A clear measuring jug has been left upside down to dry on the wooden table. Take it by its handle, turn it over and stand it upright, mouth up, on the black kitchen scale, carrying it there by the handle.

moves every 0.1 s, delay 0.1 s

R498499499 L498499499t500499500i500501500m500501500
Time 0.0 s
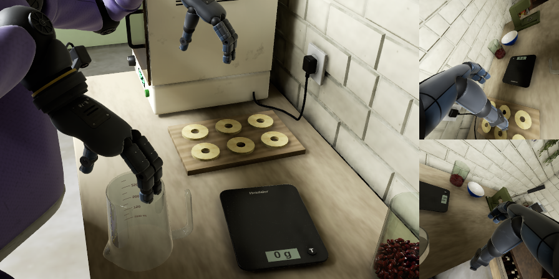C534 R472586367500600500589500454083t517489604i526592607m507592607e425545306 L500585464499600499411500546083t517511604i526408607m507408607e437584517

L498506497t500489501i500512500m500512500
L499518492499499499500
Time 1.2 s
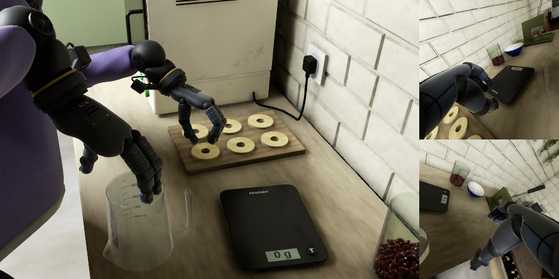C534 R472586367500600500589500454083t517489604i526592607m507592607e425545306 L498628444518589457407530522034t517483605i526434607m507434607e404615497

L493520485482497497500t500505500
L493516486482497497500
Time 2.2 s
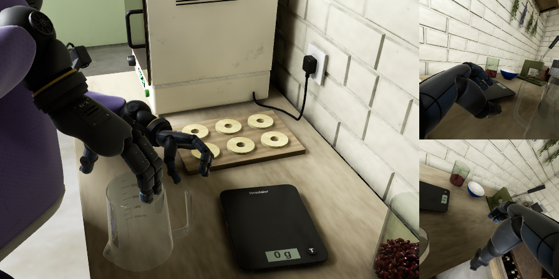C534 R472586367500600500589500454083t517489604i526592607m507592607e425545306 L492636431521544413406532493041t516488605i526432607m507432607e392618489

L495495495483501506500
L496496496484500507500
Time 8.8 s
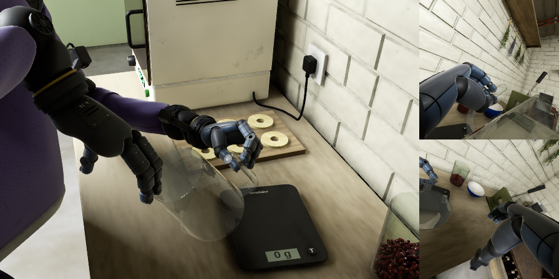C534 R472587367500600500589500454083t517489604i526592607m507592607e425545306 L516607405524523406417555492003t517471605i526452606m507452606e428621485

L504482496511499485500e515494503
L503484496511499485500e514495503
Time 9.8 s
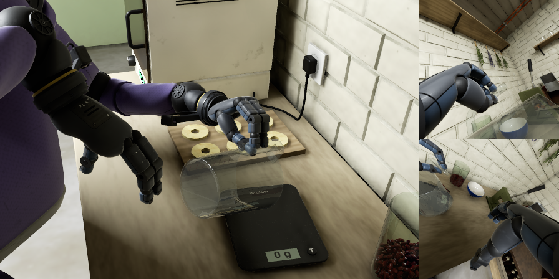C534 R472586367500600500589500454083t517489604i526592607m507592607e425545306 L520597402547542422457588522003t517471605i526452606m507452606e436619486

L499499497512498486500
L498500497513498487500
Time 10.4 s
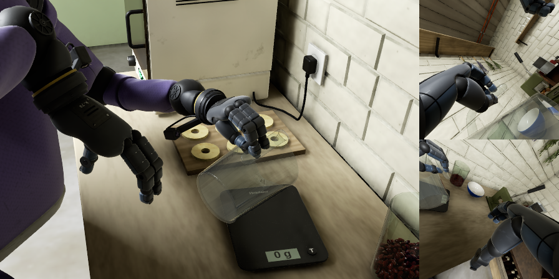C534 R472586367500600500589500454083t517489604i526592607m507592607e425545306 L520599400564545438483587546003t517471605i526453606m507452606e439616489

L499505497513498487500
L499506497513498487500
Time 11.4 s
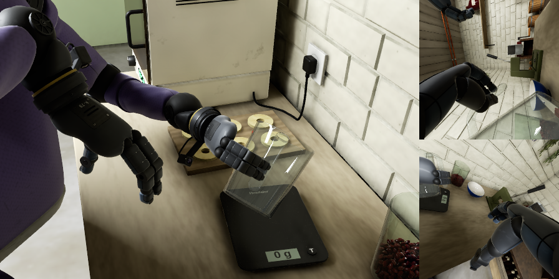C534 R472586367500600500589500454083t517489604i526592607m507592607e425545306 L522609398587532464515554583003t518471605i526453606m507453606e440615489

L500512498514499488500
L500512498514499488500
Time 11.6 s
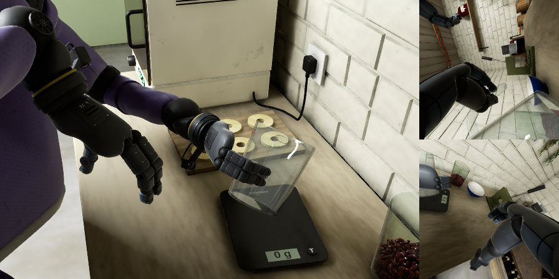C534 R473586367500600500589500454083t517489604i526592607m507592607e425545306 L522611398590529467517546587003t518471605i526453606m507453606e440616488

L501512498514499487500
L501513498514498487500
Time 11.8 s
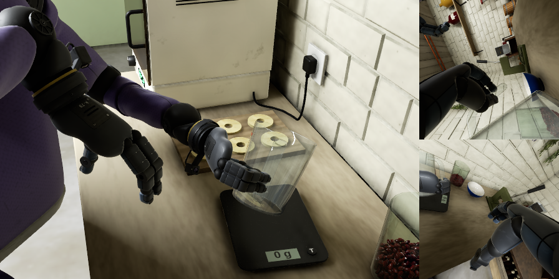C534 R473586367500600500589500454083t517489604i526592607m507592607e425545306 L523615398593522471521533592003t518471605i526453606m507453606e440616488

L501513498514498488500
L500513498514499488500
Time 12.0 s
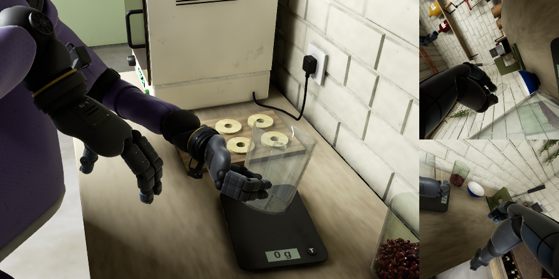C534 R473586367500600500589500454083t517489604i526592607m507592607e425545306 L523618397595517474522524595003t518471605i526453606m507453606e440616487

L501513499515499488500
L501514499514499488500
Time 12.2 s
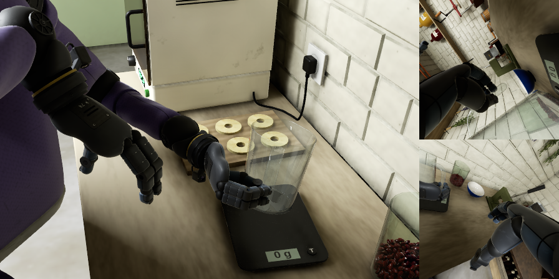C534 R472586367500600500589500454083t517489604i526592607m507592607e425545306 L524621397597510476523509597003t518471605i526453606m507453606e439618486

L501515499512499490500
L500517499508500493500
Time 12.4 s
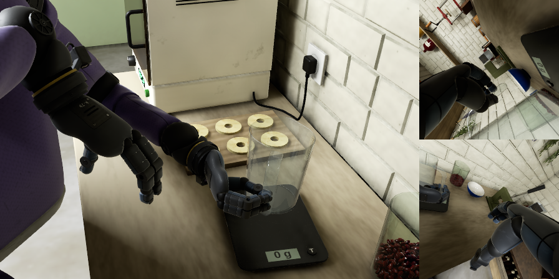C534 R473586367500600500589500454083t517489604i526592607m507592607e425545306 L525625397597504478522498597003t518471605i526453606m507453606e439618484

L500517499505500496500
L499510500503500498500
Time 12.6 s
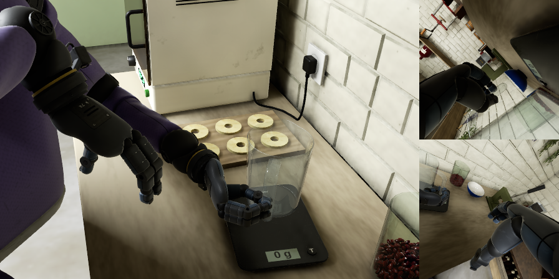C534 R472586367500600500589500454083t517489604i526592607m507592607e425545306 L525629397598502478522494597003t518471605i526453606m507453606e439619484

L498503499
hold
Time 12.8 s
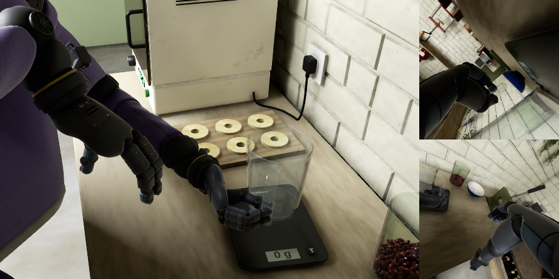C534 R473586367500600500589500454083t517489604i526592607m507592607e425545306 L525630397597502478522493597003t518471605i526453606m507453606e439619484

hold
hold
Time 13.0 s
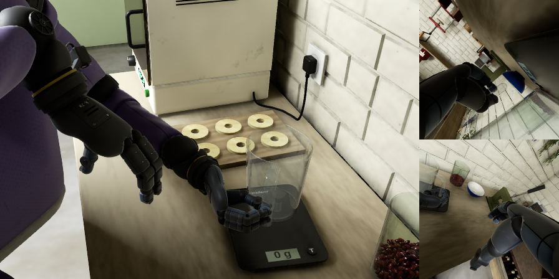C534 R472586367500600500589500454083t517489604i526592607m507592607e425545306 L525630397597502478522493597003t518471605i526453606m507453606e439619484

hold
L499497500
hold
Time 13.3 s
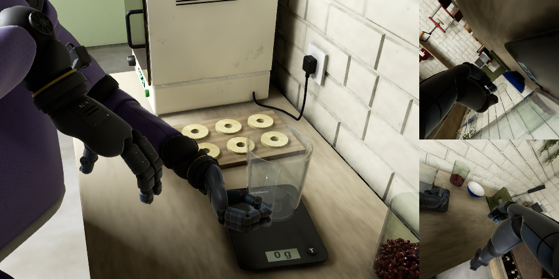C534 R473586367500600500589500454083t517489604i526592607m507592607e425545306 L525630397597502478522493597003t518471605i526453606m507453606e439619484

hold
hold
L497504498
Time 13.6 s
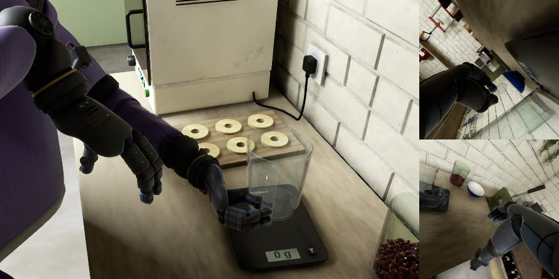C534 R473586367500600500589500454083t517489604i526592607m507592607e425545306 L525630397597502478522493597003t518471605i526453606m507453606e439619484

L496509497
L496511497
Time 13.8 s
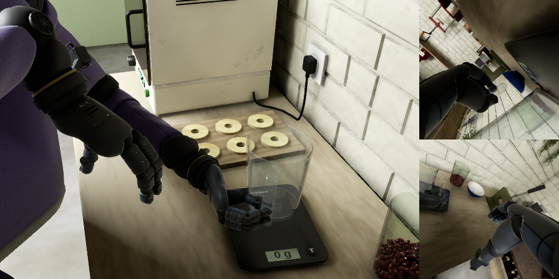C534 R473586367500600500589500454083t517489604i526592607m507592607e425545306 L524632396597502478522493597003t518471605i526452606m507453606e438619483

L496510498t503465481i500523485
L497508499
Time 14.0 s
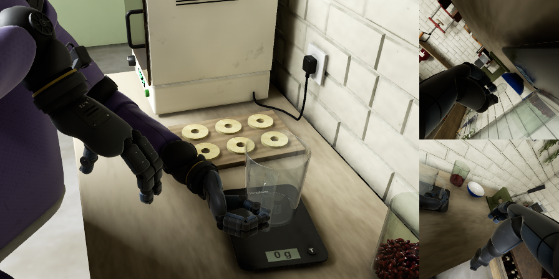C534 R472586367500600500589500454083t517489604i526592607m507592607e425545306 L524634396598502478522493597003t518471605i526452606m507453606e438620482

L498505499
hold
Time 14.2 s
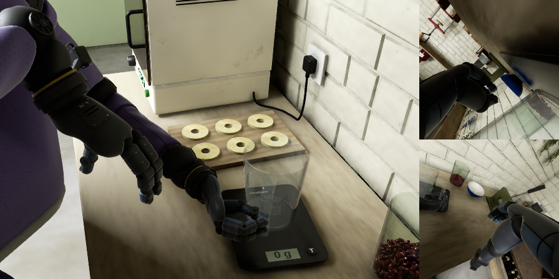C534 R472586367500600500589500454083t517489604i526592607m507592607e425545306 L524636396598502478522493597003t518471605i526452606m507452606e438620482

hold
hold
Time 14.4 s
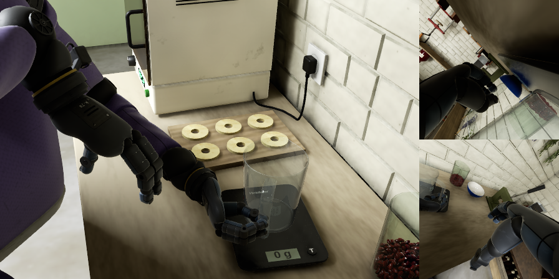C534 R473586367500600500589500454083t517489604i526592607m507592607e425545306 L524637396598502478522493597003t518471605i526452606m507452606e438620482

L499499500
L499501500
hold
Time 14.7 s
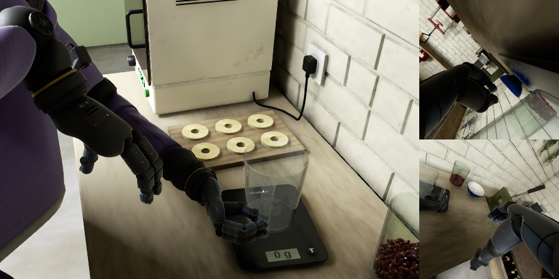C534 R472586367500600500589500454083t517489604i526592607m507592607e425545306 L524637396598502478522493597003t518471605i526452606m507452606e438620482

hold
hold
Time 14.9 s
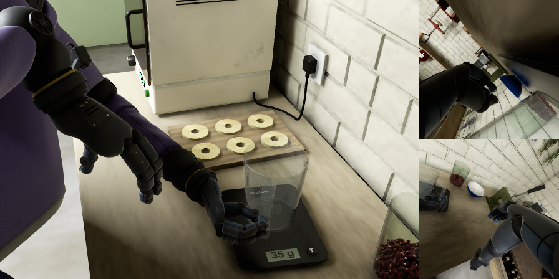C534 R472586367500600500589500454083t517489604i526592607m507592607e425545306 L524637396598502478522493597003t517471605i526452606m507452606e438620482

hold
Lt502473488i500518490m500511495
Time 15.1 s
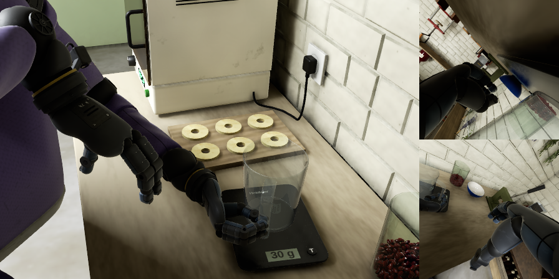C534 R472586367500600500589500454083t517489604i526592607m507592607e425545306 L524637396598502478522493597003t517471605i526452606m507452606e438620482

L498500500t500490497i500506497m500504498
Lt500501500i500499500m500499500
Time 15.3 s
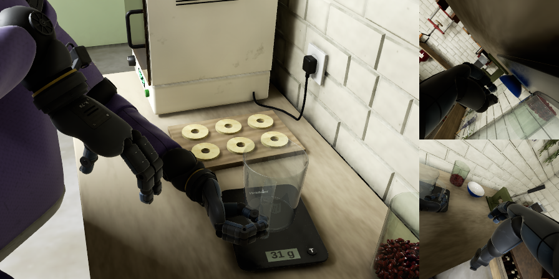C534 R472586367500600500589500454083t517489604i526592607m507592607e425545306 L524637396598502478522493597003t517471605i526452606m507452606e438620482

L498498499t500503500i500497500m500497500
Lt500504500i500495500m500495500
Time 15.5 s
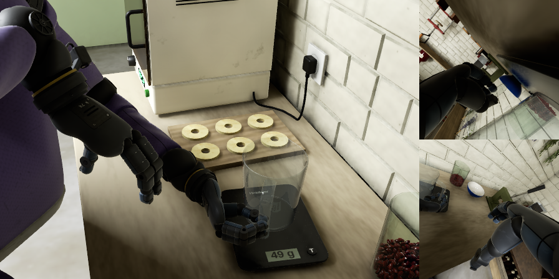C534 R472586367500600500589500454083t517489604i526592607m507592607e425545306 L524637396598502478522493597006t517473605i526451607m507451607e438620482

L497498500t500515499i500482499m500483499
L491498501t500514500i500485500m500485500
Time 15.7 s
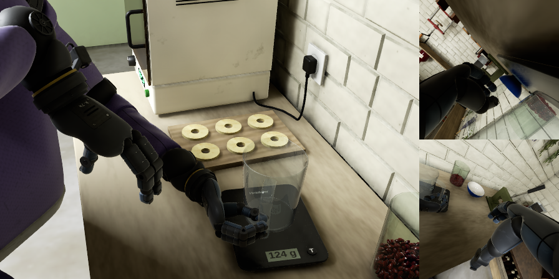C534 R472586367500600500589500454083t517489604i526592607m507592607e425545306 L523637396598502478522493597012t517476605i526448607m507448607e437620482

L484497501t500508500m500490500
L475495502i500497500
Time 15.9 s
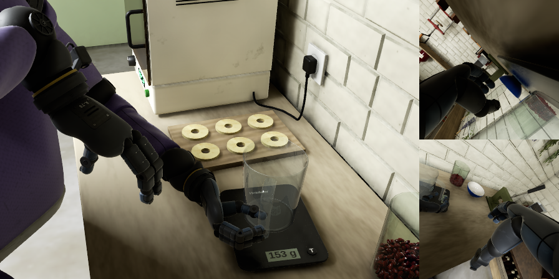C534 R473587367500600500589500454083t517489604i526592607m507592607e425545306 L521637396598502478522493597034t517486605i526436606m507436606e434621483

L469492503t500499500
L462486504
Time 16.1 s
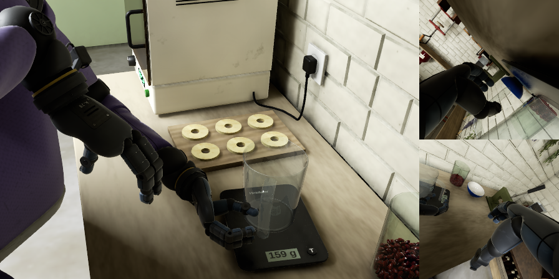C534 R473586367500600500589500454083t517489604i526592607m507592607e425545306 L516636397598502478522493597036t517486605i526435606m507435606e428622484

L460480504
L464475504e466501504
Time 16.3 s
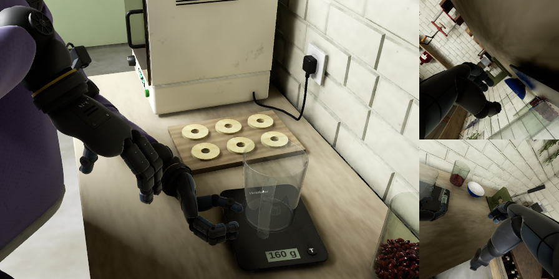C534 R472586367500600500589500454083t517489604i526592607m507592607e425545306 L510634398598502478522493597036t517486605i526435606m507435606e424622485

L471472503e474501502
L480473501e484500501
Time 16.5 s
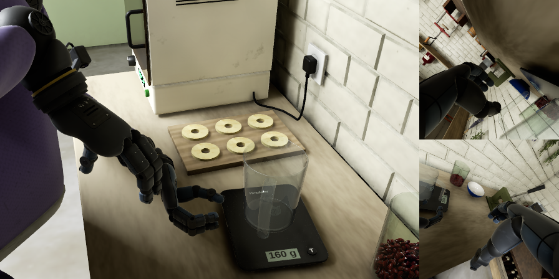C534 R472586367500600500589500454083t517489604i526592607m507592607e425545306 L501627399598502478522493597035t517486605i526435606m507435606e414623486

L487477500e492500500
L494486500e497500500
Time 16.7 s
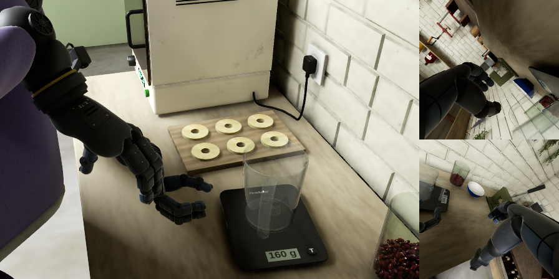C534 R472587367500600500589500454083t517489604i526592607m507592607e425545306 L498623399598502478522493597035t517486605i526435606m507435606e413623486

L497494500e499501500
Le501501500
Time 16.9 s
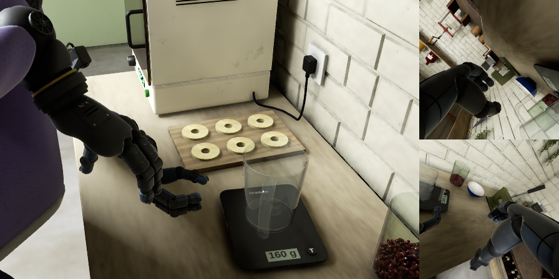C534 R472586367500600500589500454083t517489604i526592607m507592607e425545306 L496620400598502479522492597035t517486605i526435606m507435606e412623486

hold
hold
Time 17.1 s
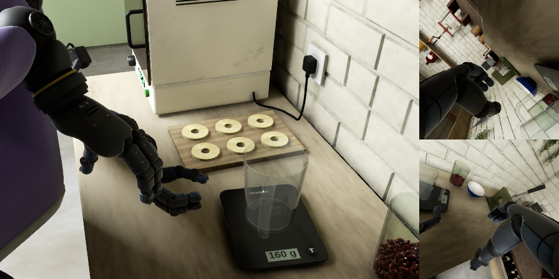C534 R472587367500600500589500454083t517489604i526592607m507592607e425545306 L496620400598502479522493597035t517486605i526435606m507435606e412623487

hold
hold
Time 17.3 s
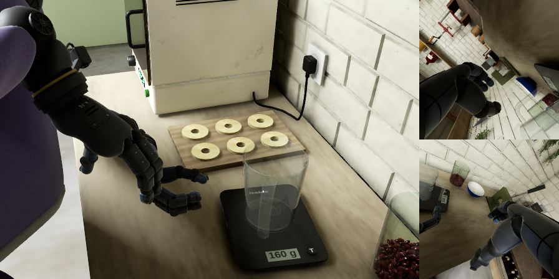C534 R472586367500600500589500454083t517489604i526592607m507592607e425545306 L496620400598502479522493597035t517486605i526435606m507435606e412623487

L499499500
hold
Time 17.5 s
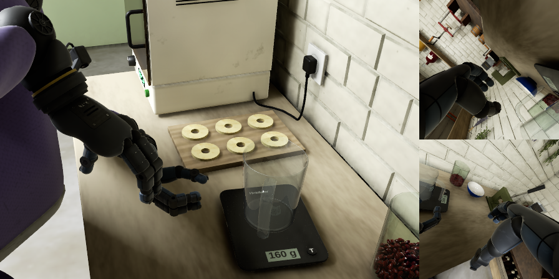C534 R472586367500600500589500454083t517489604i526592607m507592607e425545306 L496620400598502478522493597035t517486605i526435606m507435606e412623487

hold
hold
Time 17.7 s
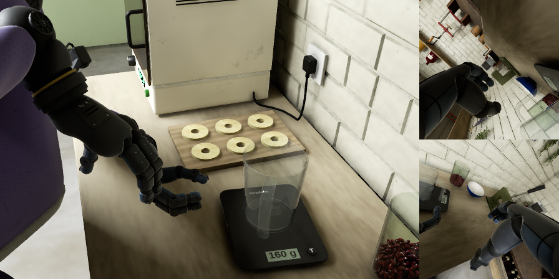C534 R472586367500600500589500454083t517489604i526592607m507592607e425545306 L496620400598502478522493597035t517486605i526435606m507435606e412623487

hold
hold
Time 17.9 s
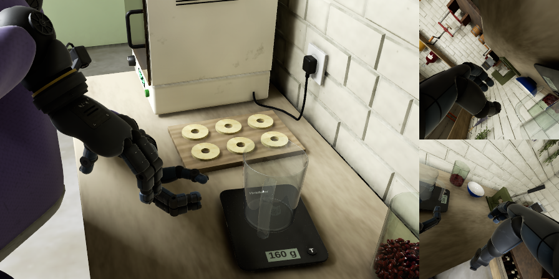C534 R472586367500600500589500454083t517489604i526592607m507592607e425545306 L496620400598502478522493597035t517486605i526435606m507435606e412623487

done
